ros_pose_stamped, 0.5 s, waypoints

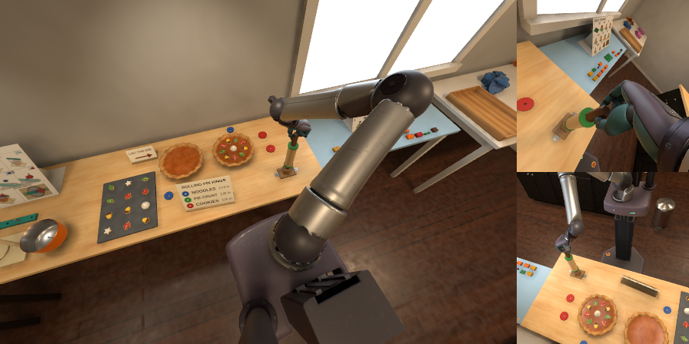R 479 -253 318, 0 1 -100, 9 -100 -1, 9, tips 14 30 124, 15 64 124, 6 44 69, -9 40 60, -20 39 54. Base. Camera 4 126 982, 47 -20 -86, -39 -92 0
pose: {position: {x: 0.4793, y: -0.2535, z: 0.3176}, orientation: {x: -0.999, y: -0.045, z: -0.002, w: 0.004}}
gripper: {position: 0.0091}
thumb: {thumb_x: 0.0142, thumb_y: 0.0296, thumb_z: 0.1236}
index: {index_x: 0.0153, index_y: 0.0635, index_z: 0.1245}
middle: {middle_x: 0.0062, middle_y: 0.0438, middle_z: 0.0686}
ring: {ring_x: -0.0094, ring_y: 0.0396, ring_z: 0.0603}
little: {little_x: -0.0205, little_y: 0.0390, little_z: 0.0545}
base: {forward: 0.0000, left: 0.0000, turn_left: 0.000}

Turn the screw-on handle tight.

pose: {position: {x: 0.4773, y: -0.2514, z: 0.3178}, orientation: {x: -0.848, y: 0.531, z: 0.001, w: 0.002}}
gripper: {position: 0.0000}
thumb: {thumb_x: 0.0166, thumb_y: 0.0445, thumb_z: 0.1194}
index: {index_x: 0.0176, index_y: 0.0514, index_z: 0.1209}
middle: {middle_x: 0.0062, middle_y: 0.0439, middle_z: 0.0641}
ring: {ring_x: -0.0104, ring_y: 0.0406, ring_z: 0.0570}
little: {little_x: -0.0208, little_y: 0.0401, little_z: 0.0516}
